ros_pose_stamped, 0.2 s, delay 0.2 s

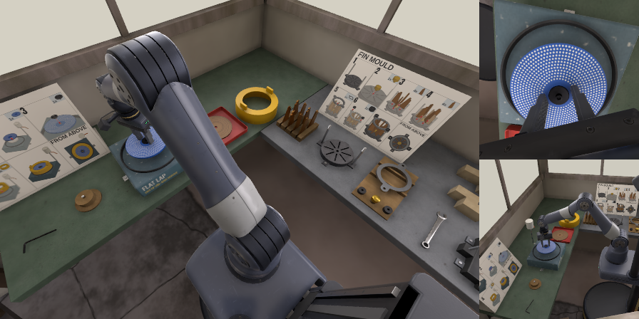R 594 48 137, 0 0 -100, 89 45 0, 39. Base. Camera -4 107 714, 43 -37 -82, -65 -76 0
pose: {position: {x: 0.5941, y: 0.0478, z: 0.1366}, orientation: {x: 0.524, y: 0.852, z: 0.000, w: 0.001}}
gripper: {position: 0.0389}
base: {forward: 0.0000, left: 0.0000, turn_left: 0.000}

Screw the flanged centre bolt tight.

pose: {position: {x: 0.5936, y: 0.0478, z: 0.1362}, orientation: {x: 0.090, y: 0.996, z: 0.001, w: 0.005}}
gripper: {position: 0.0000}
base: {forward: 0.0000, left: 0.0001, turn_left: 0.000}
